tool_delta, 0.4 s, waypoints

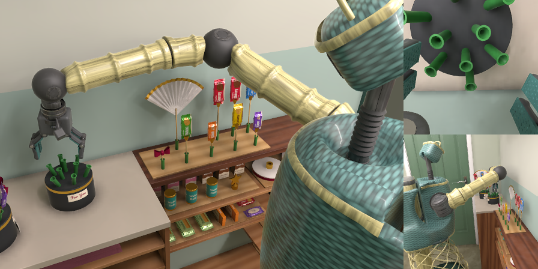R -390 668 906, -8 99 9, -98 -7 -16, 107. Camera 815, 2 54 84, 100 -4 0

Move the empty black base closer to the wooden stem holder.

R527496519500500501500
